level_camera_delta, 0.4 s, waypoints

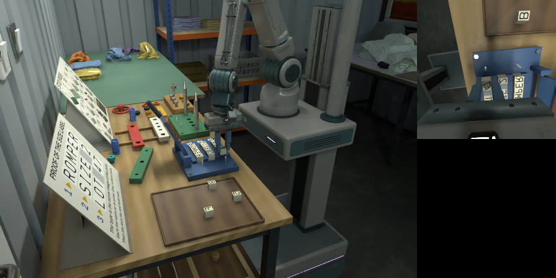R 40 507 929, 0 100 -1, -94 0 -34, 21. Base. Camera 569, -1 46 89, 100 1 0

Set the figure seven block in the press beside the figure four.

R499506502500500500479 B500500500
